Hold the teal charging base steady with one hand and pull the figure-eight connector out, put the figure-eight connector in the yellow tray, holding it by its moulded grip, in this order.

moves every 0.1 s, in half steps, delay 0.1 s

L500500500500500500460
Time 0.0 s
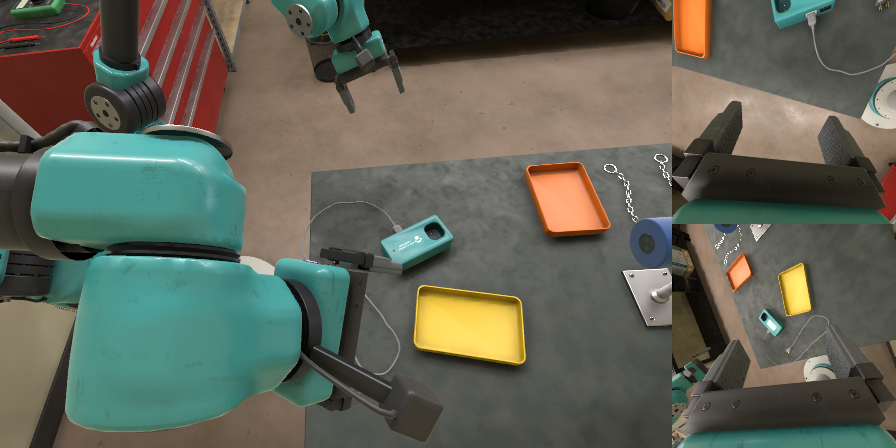C558 R497585275556579525478543413094 L505626400532589468405531493094

R499506504505508503500 L499504496500500502460
R498514510515520507500 L500508492498498502460
R498524520528536512500 L499516484493498503460
R496534530542552515500 L499524475491498504461
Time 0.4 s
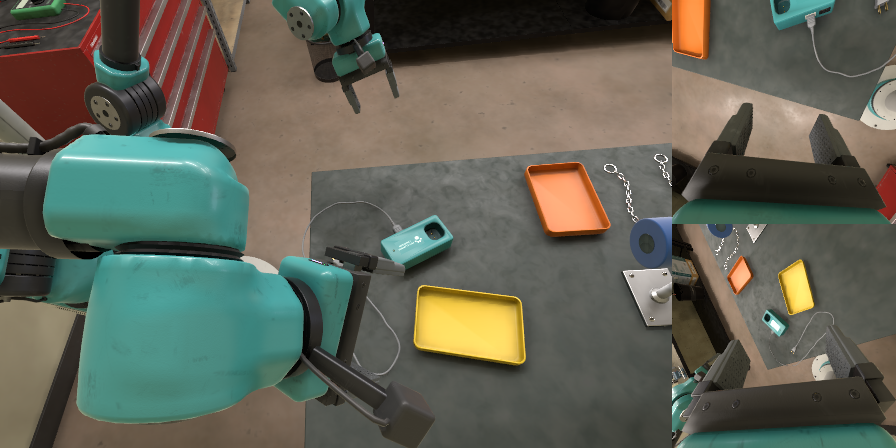C558 R497587276555579525467549419094 L505628399531589467405531492067

R494546538553564522500 L501534465490496508500
R492550539558570525500 L501540459488494510500
R493552541562572526500 L500544453486492509500
R491550541564570526500 L500546453486492509500
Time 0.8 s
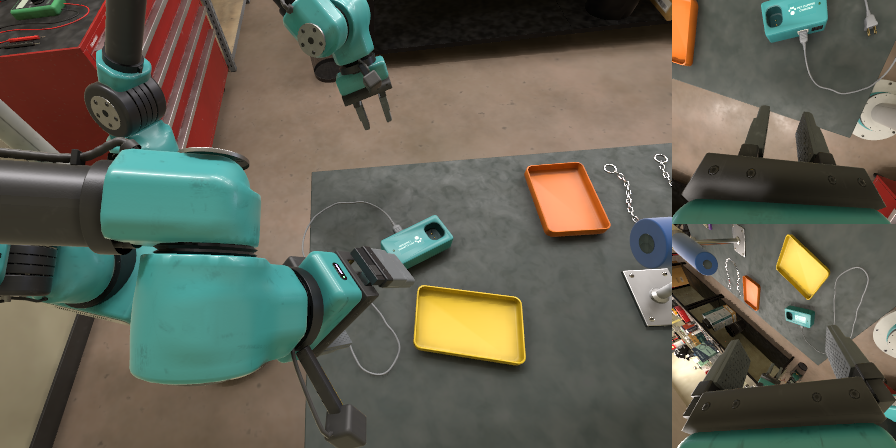C558 R496598286556577530426563478094 L505637389527587459404523485032

R493550541565568528500 L502548451486492509500
R493550541567568531500 L504546452486490509500
R493552541567568531500 L504546452488490510500
R493550541567568533500 L504548454488490508500
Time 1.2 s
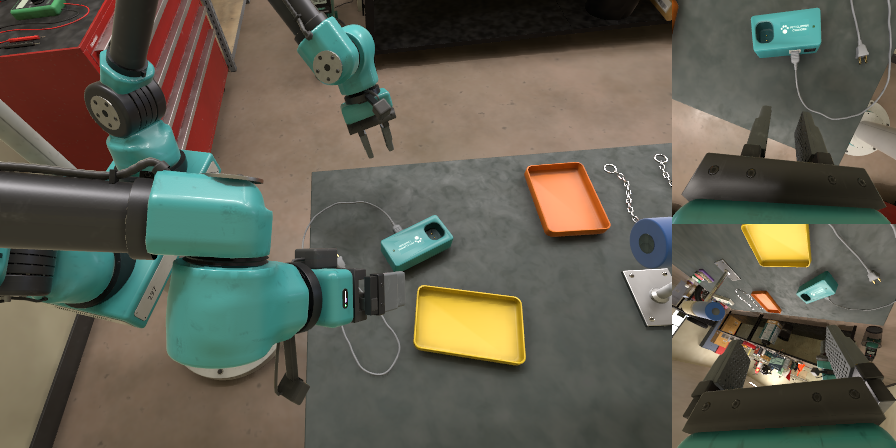C558 R494608294558573537419544539094 L506646380524585453404515477032

R493548541566566535500 L504548454488488508500
R494550540566564535500 L506546452488488508500
R494550540566564535500 L508546453490488508500
R492550539566564537500 L510546455490486506500
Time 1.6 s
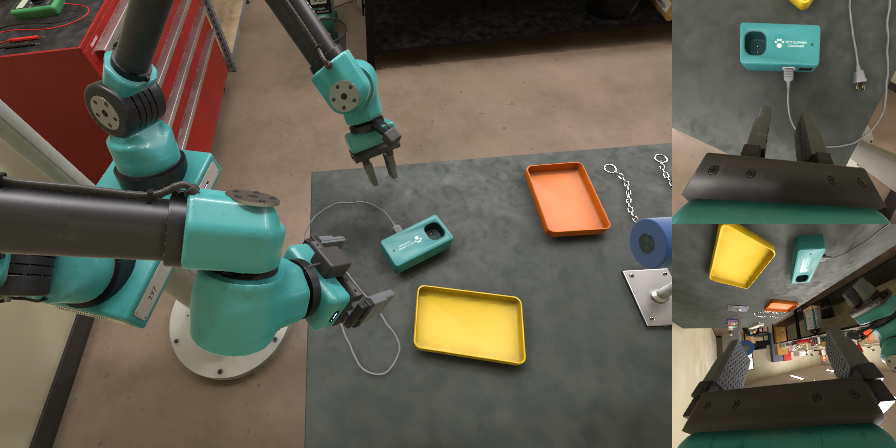C558 R493620304561567543453486587094 L507657369524582448406506467032

R494548540565562539500 L510540461491488504500
R494548538565562539500 L511532468493490505500
R496550538565564539500 L509524475495492505500
R496548538563564538500 L505516485495494503500
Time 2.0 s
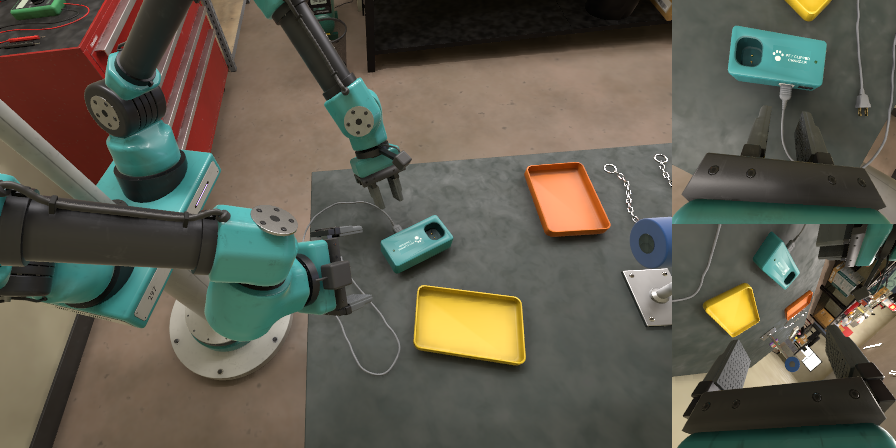C558 R492631312564562545507437577094 L509665361525580446409501459032

R498548538565562541500 L506510493
R498550536565562541500
R501552535563564540500
R501550535561564542500
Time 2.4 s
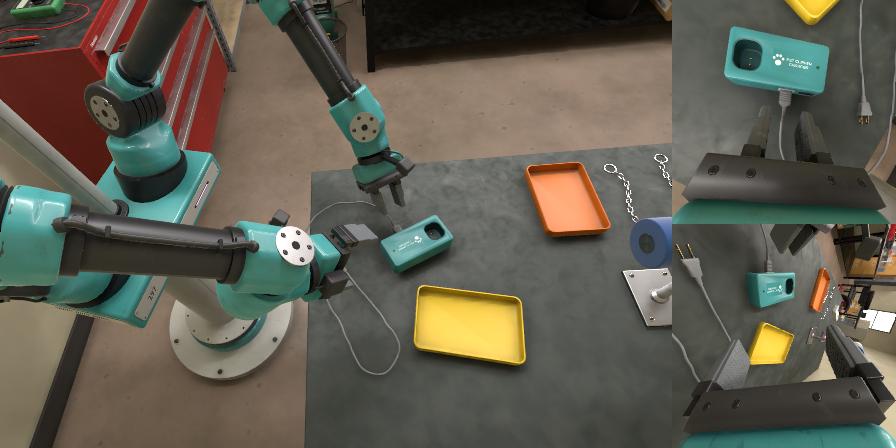C558 R491640320566561544551421533094 L510666360526579445409500458032

R503552533563564542500
R507550534561566542500
R510550531561566542500
R512552531561566540500
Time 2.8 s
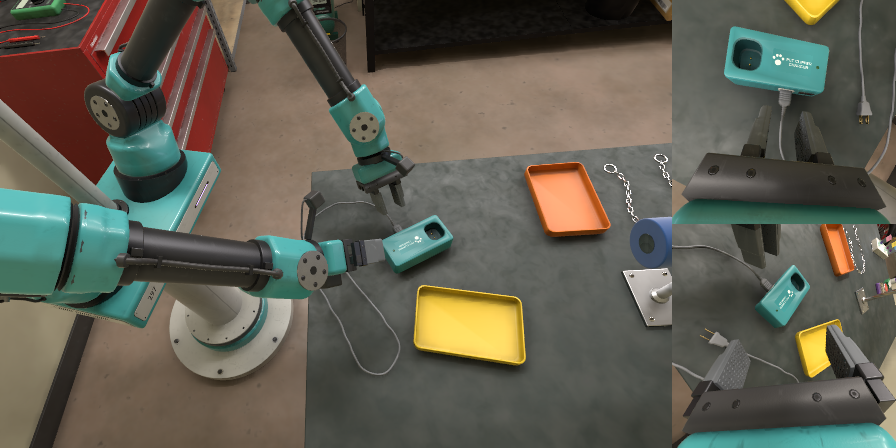C558 R493651327567563538574442466094 L510666360526579445409500458032

R517552526557566539500
R521546525554564536500
R521536519545554528500
R518526512533538519500
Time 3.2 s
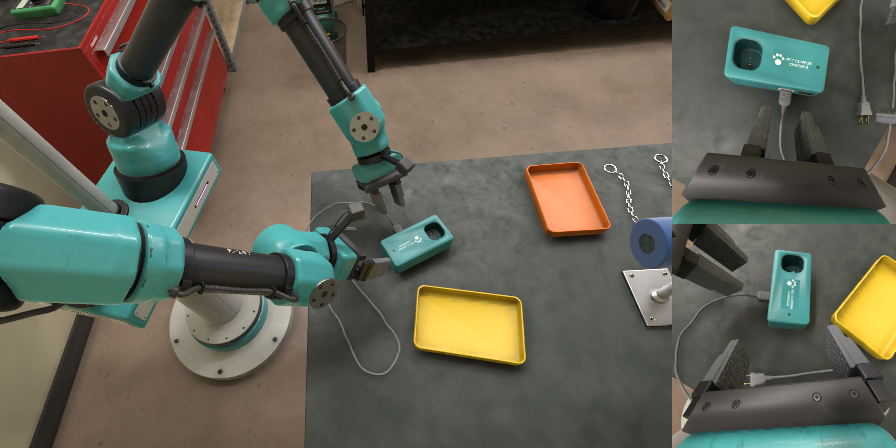C558 R497663333566567532551491415094 L510666360526580445409500458032

R511516506518522512500
hold
hold
R502500500500500498488 L500502498
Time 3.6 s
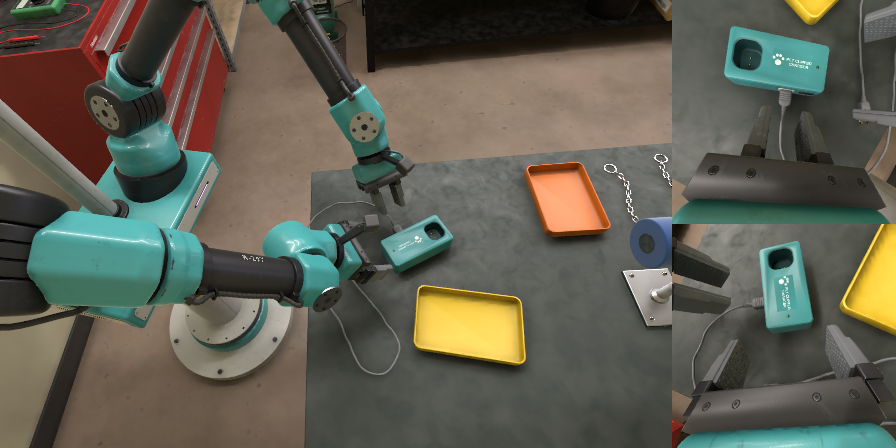C558 R498665334566568531543500410094 L510666360525579445409500458032

R508510500 L502510492
R515522499 L503520484
R526532504 L507534477500498500500
R533538507 L510542473
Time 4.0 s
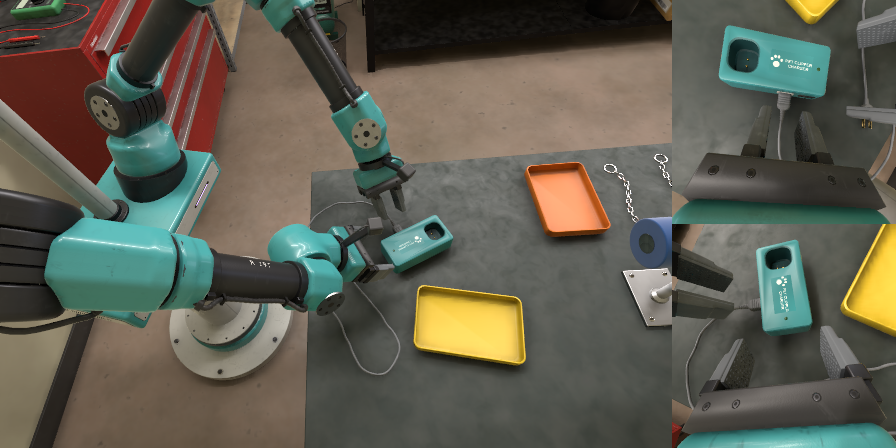C558 R502669334566568531542500409082 L510670357526580445410500457032

R531536509 L509540477
R523528507 L505530485
R517518506 L504522493
R511512504 L503518495
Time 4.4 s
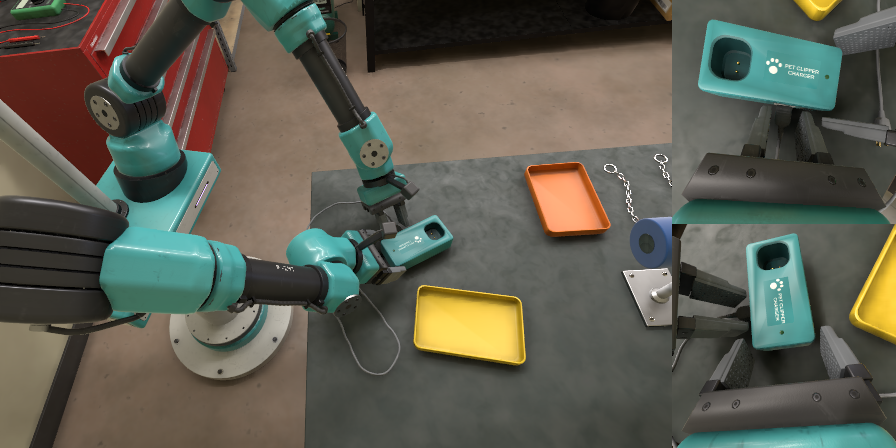C558 R507675336566568531542500409082 L512678354526580445410500457032

R505506503
L500502500
hold
hold
R500500500500500500460 L500500500500500500468
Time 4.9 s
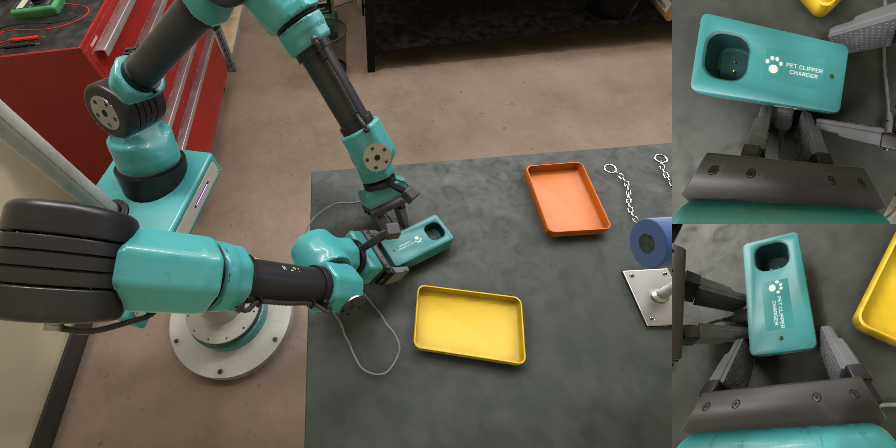C558 R508676336566568531542500409082 L512679353526579445410500457032

R500500500500500500460
R500500500498500500460
R500500500498500500460
R500500502500500500490
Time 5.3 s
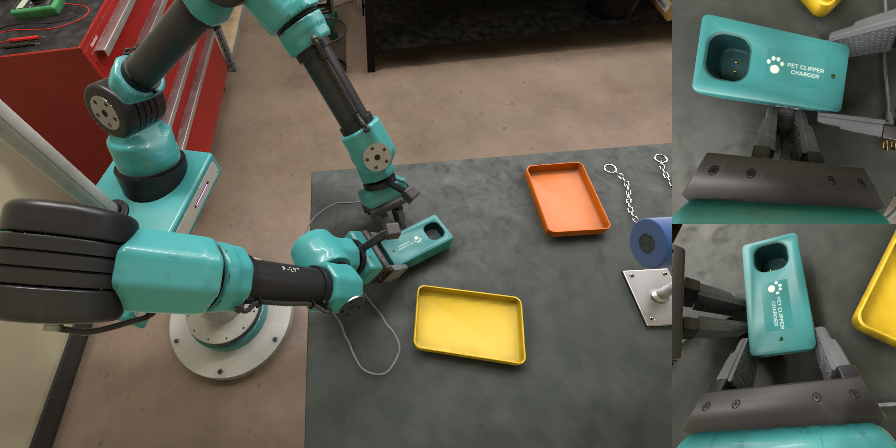C558 R508676336567568531542500409070 L512679353526579445410500457019

R500500500500500500490
R500500500500498500490
hold
hold
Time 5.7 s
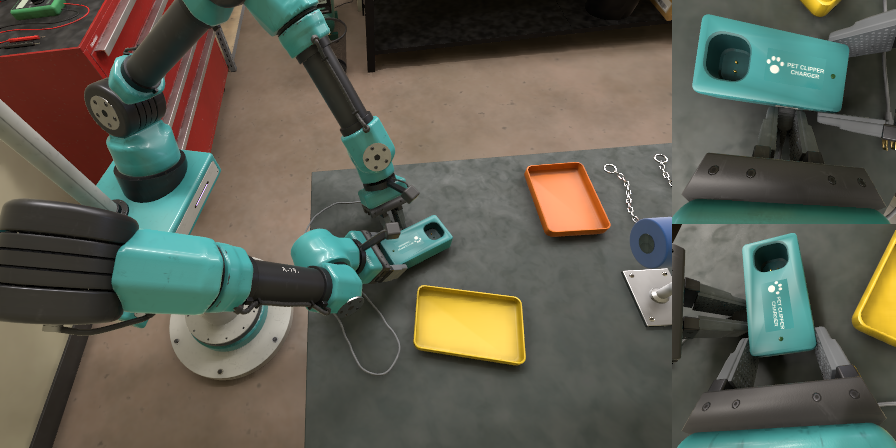C558 R508676336566568531543500410070 L512679353526579445410500457018

hold
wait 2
R500500500500502500500 L500500502
R500500498500504500500 L499500506
L496500509
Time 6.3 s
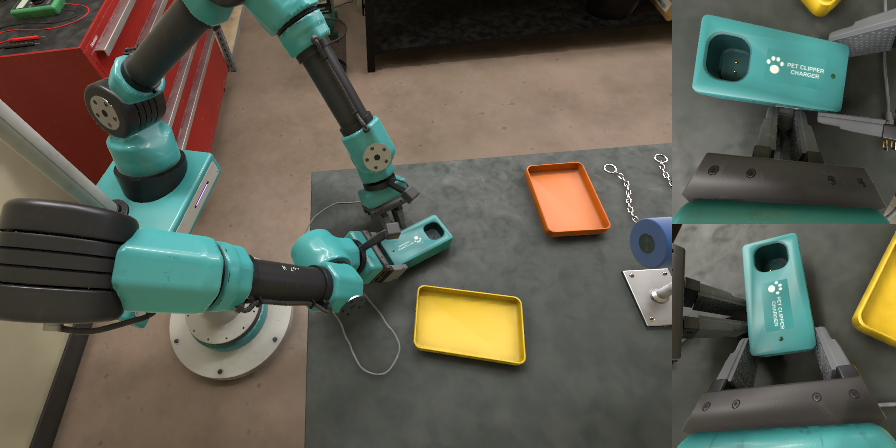C558 R508676336566568531542500409070 L512679354526580445410500457018

R503500495500504500500 L493500513
L492500519
L491500525
L488500528
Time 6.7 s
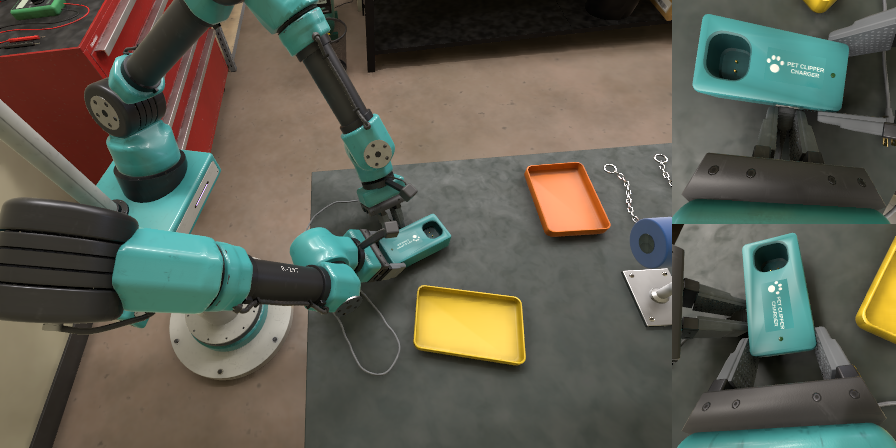C558 R507676337566568531542500409070 L511679355526579445410500457018

R506500489498504498500 L488500528
R503500495498500498500 L491500521
L495500513
R500500500500498500500 L497500505
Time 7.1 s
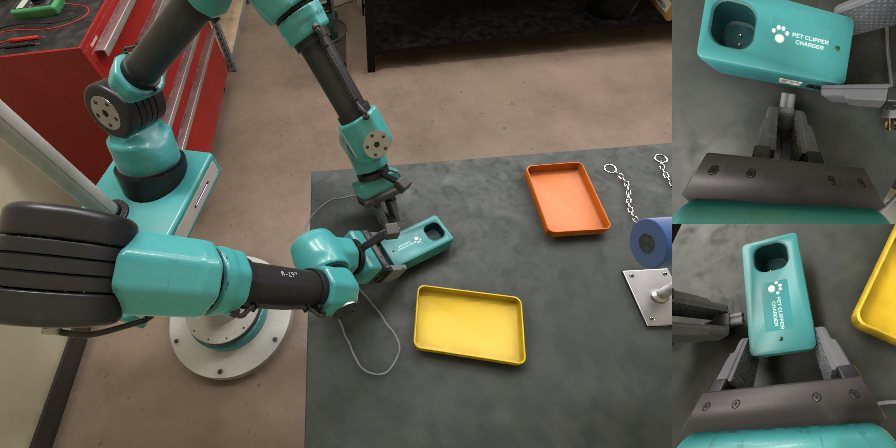C558 R508676336567568530541500409070 L509679360526579445410500457018

hold
L500500500
hold
R502500500500500500524 L500496500
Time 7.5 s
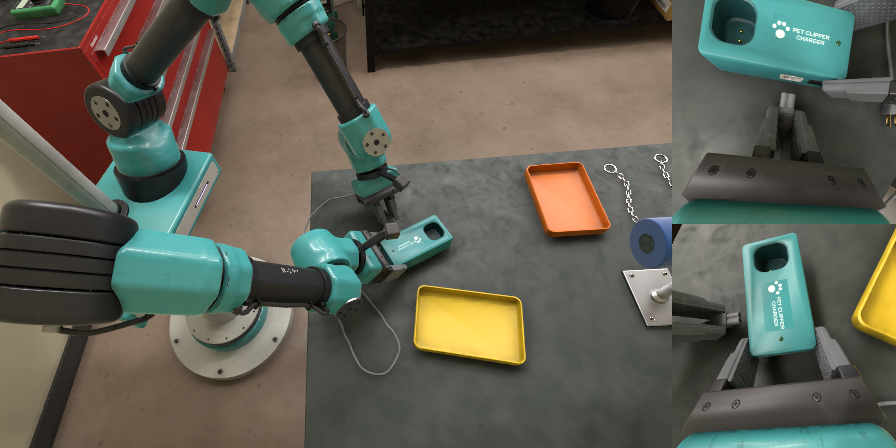C558 R508676336567568531542500409070 L508679361526580445410500457018

L500484502
R500498498 L500466502502500500500
R491488494 L500440498504498501500
R480474490 L504420489505496503500
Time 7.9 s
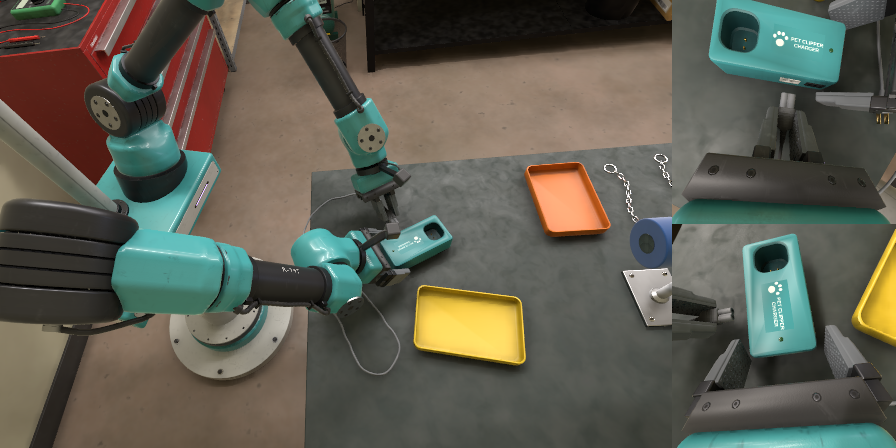C558 R508676336567568531542500409094 L508673361526580446410500457018

R465454482500500498500 L517424461507496504500
R454438474500502498500 L529444431507496504500
R448438458500506500500 L537470412506496501500
R445446443500510500500 L541490406506496501500
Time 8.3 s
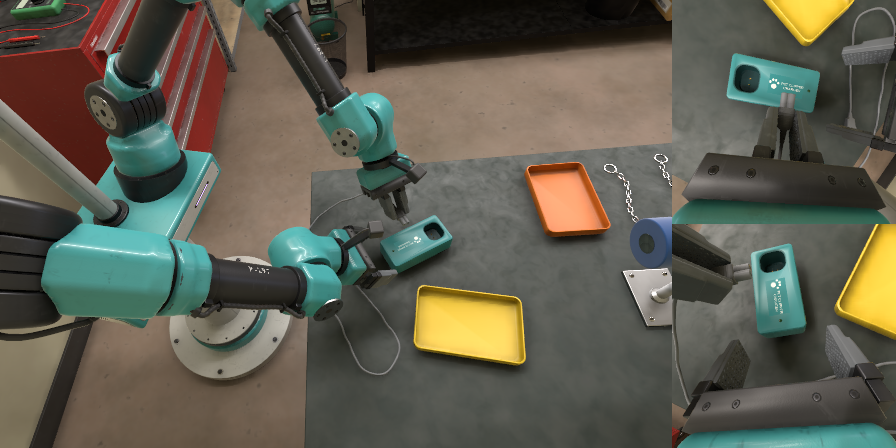C558 R498663330568567529540500408094 L514659348525584451411500454018

R447460425500512500500 L543500403505496503500
R451472416500514502500 L543500403505496503500
R454480408502516502500 L543500403505496503500
R455482406502518502500 L543502403508496502500
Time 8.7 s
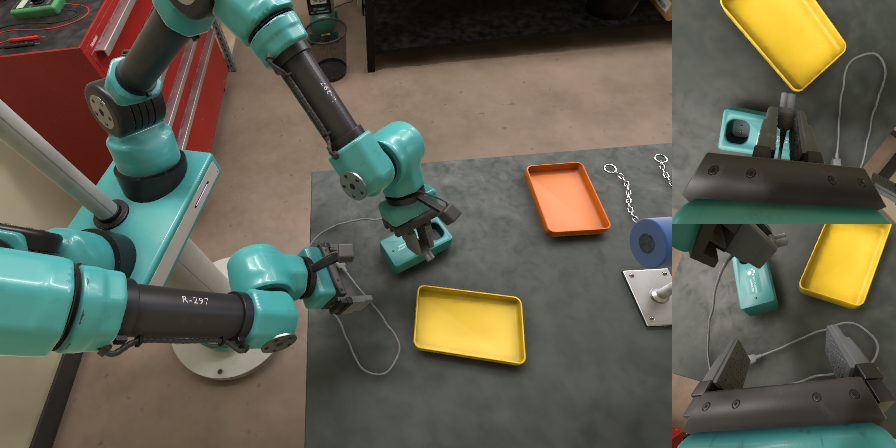C558 R487656312570568522530500405094 L524658327524586456412500452018

R455482404500518502500 L543506403508498502500
R455482404498518502500 L543514407505498503500
R455482404498520500500 L538534418505496503500
R457482407498520500500 L531550433504496501500
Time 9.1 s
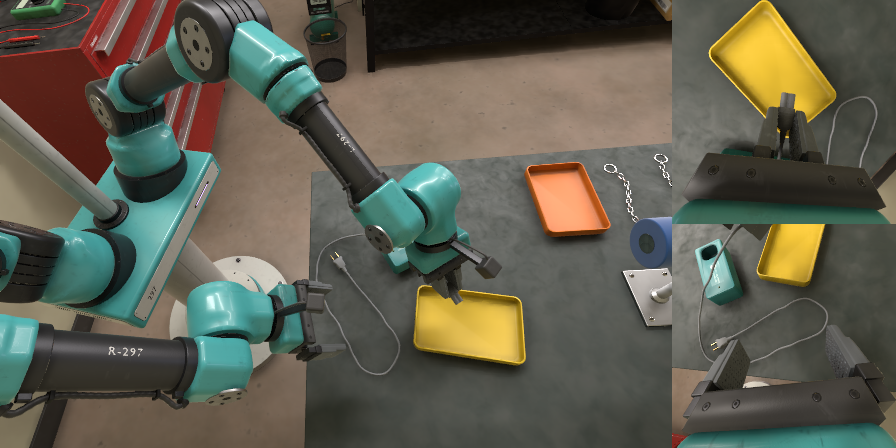C558 R478653294572568513518500402094 L532661309522589460413500451018

R458482411498518500500 L519550457504498501500
R462484418498518500500 L512540482
R470488438498514500500 L506522493
R480492459498508500500
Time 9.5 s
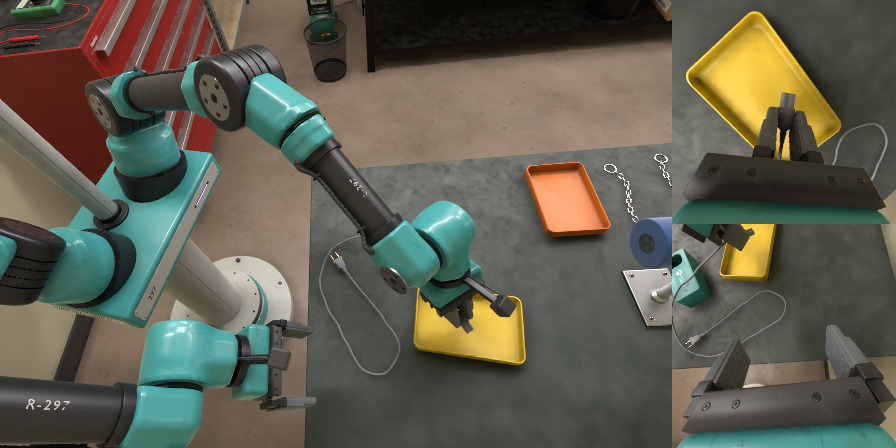C558 R469649276573568502504499400094 L535670301522590463414500449018

R491496478500504500500
hold
hold
hold
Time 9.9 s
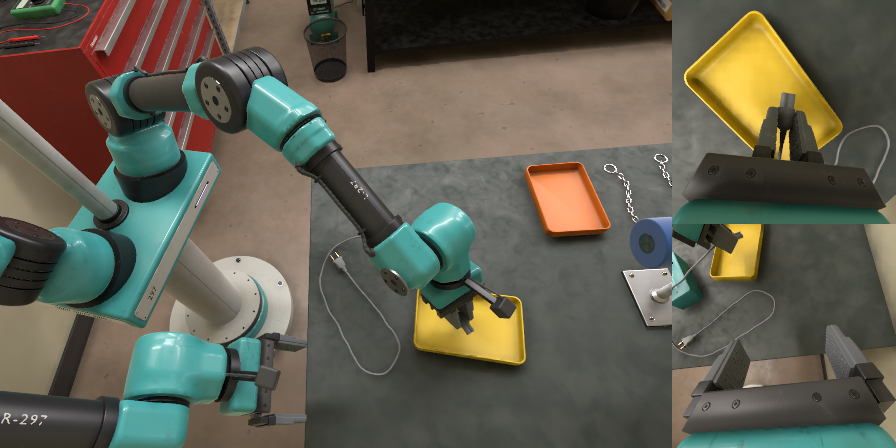C558 R467649272573568500502499400094 L536671301522590463414501449018

L500510500
L500520500
L500530500
L500530500
L500526500
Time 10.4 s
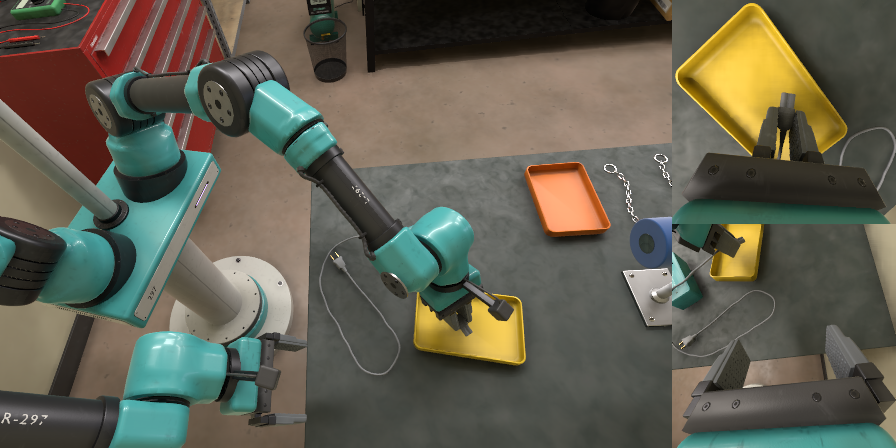C558 R467649272573568500502499400094 L535674301522590463414500449018

L500518500
L500510500
hold
hold
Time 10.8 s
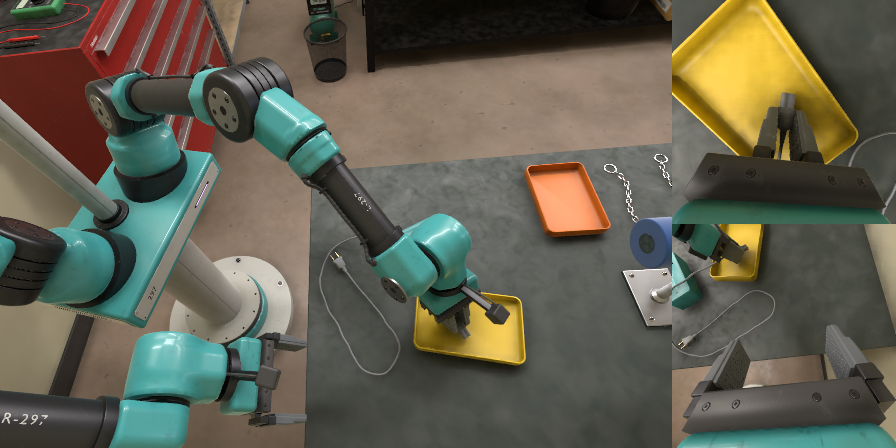C558 R467649272573568500502499400094 L536679301522590463414501449018

L500500500500500500530
hold
hold
hold
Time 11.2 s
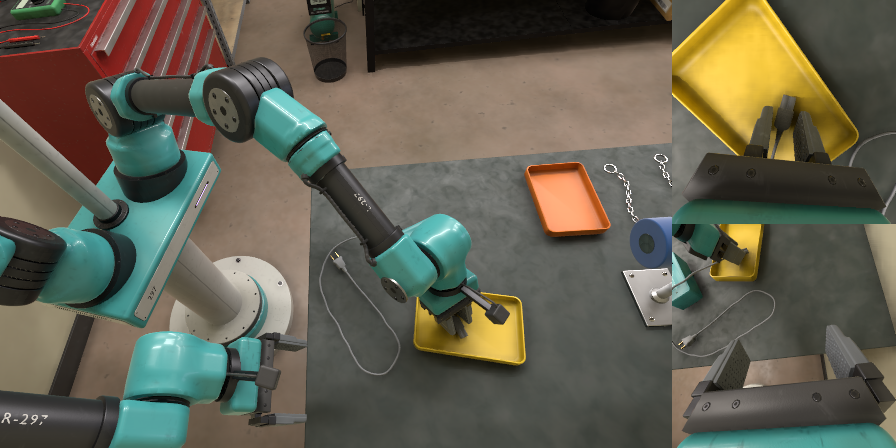C558 R467649272573568500502499400094 L536679301522590463414501449033

hold
hold
L500496500
L498484502498500500500
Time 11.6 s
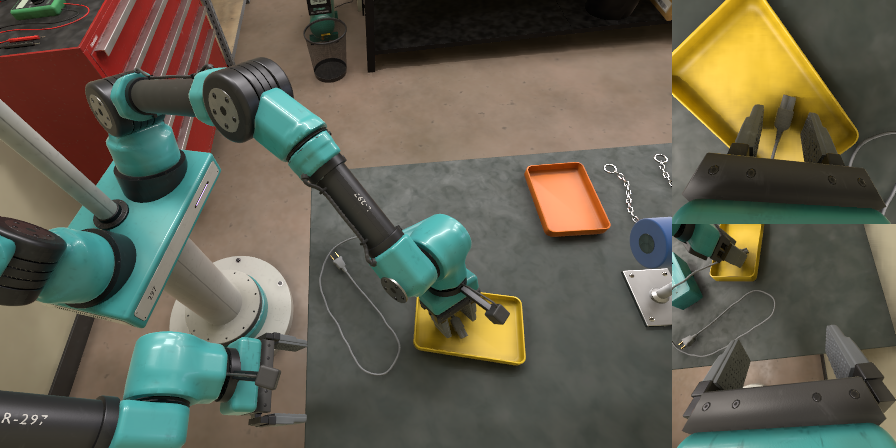C558 R467649272573568500502499400094 L536678301522590463414501449048

L495468505495500497500
L491446514489500496500
L487428522485502493500
L480418535483500492500
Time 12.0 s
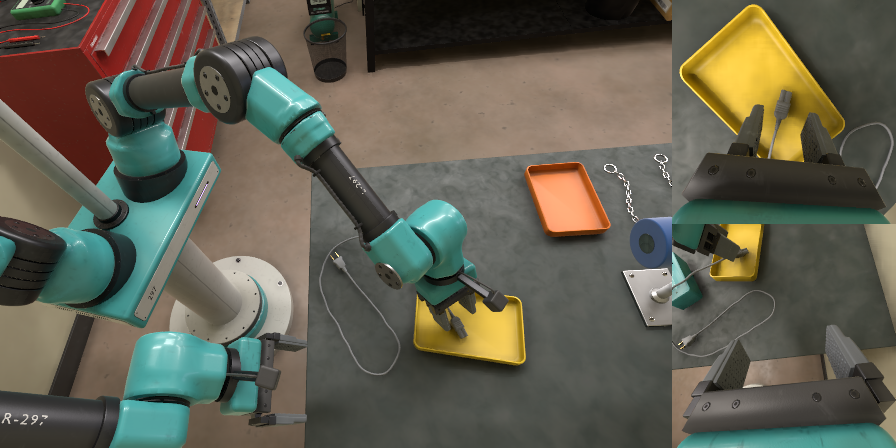C558 R467649272573568500502499400094 L534670303525587458414500449048

L475418542483500492500
L474422546485500493500
L474432544487498493500
L480450535491498494500
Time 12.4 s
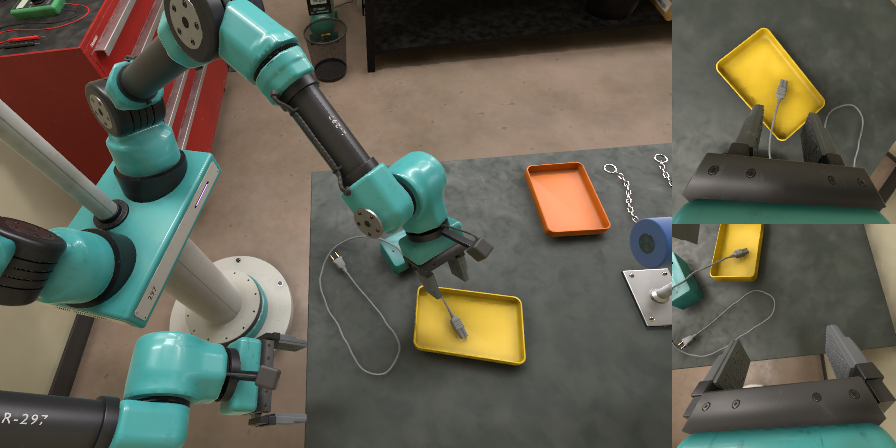C558 R467649272573568500502499400094 L529652312530580448414499449048

L487468522495498497500
L494486509496500499500
hold
L500502500500500500500
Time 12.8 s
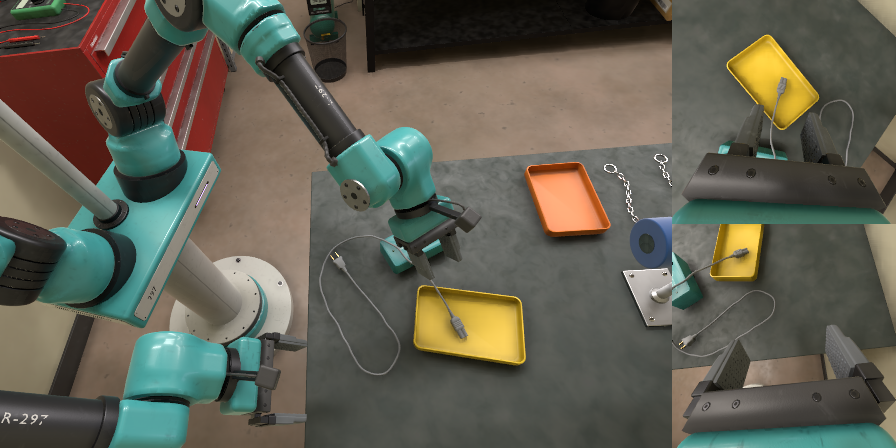C558 R467649272573568500502499400094 L527646316533577445414499449048

hold
hold
hold
hold
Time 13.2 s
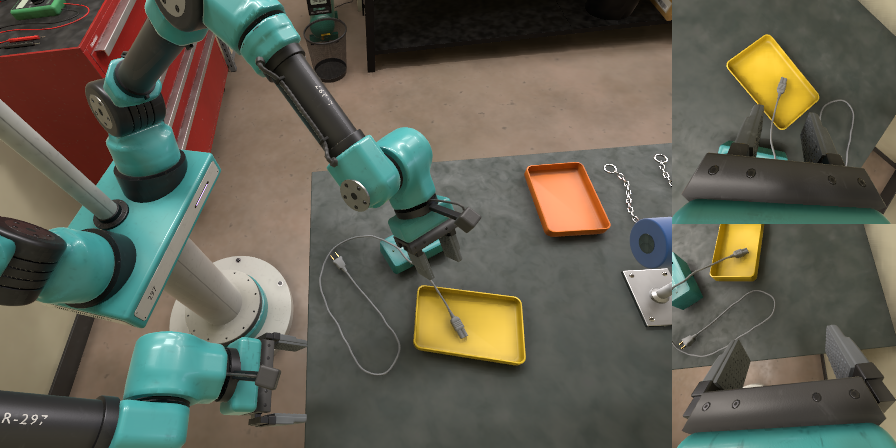C558 R467649272573568500502499400094 L527646316533577445414500448048

hold
hold
hold
hold
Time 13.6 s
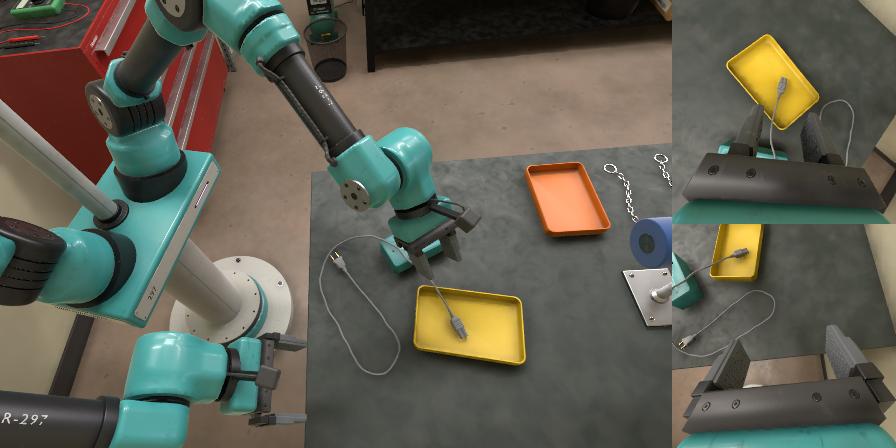C558 R467649272573568500502499400094 L527646316533577445414500448048

hold
hold
hold
hold
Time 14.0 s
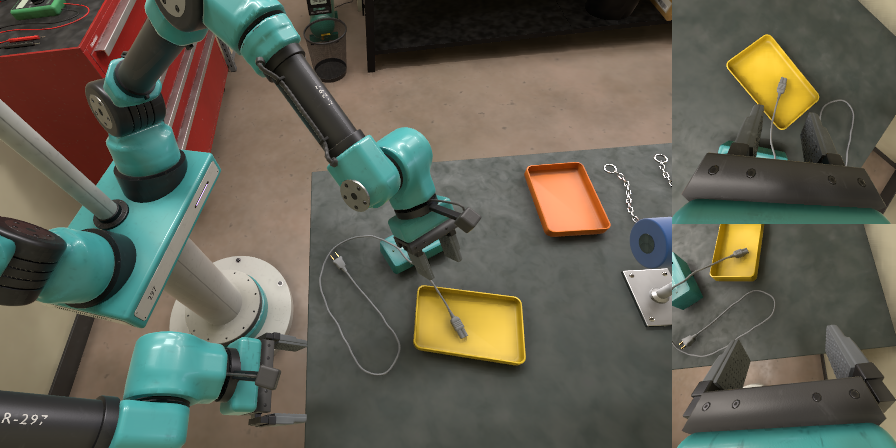C558 R467649272573568500502499400094 L527646316533577445414500448048

done
